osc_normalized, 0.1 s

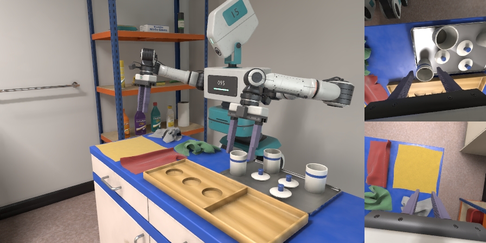R 497 -185 156, 17 0 -99, -1 -100 0, 40. L 437 374 79, 25 2 -97, -7 100 0, 78. Base. Camera 1114 934 404, -59 -77 -24, -79 61 -1

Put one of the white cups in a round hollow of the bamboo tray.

[0.000, 0.000, 0.000, 0.000, 0.000, 0.000, 0.38, 0.013, 0.000, -0.045, 0.000, 0.000, 0.000, -0.19, 0.000, 0.000, 0.000]
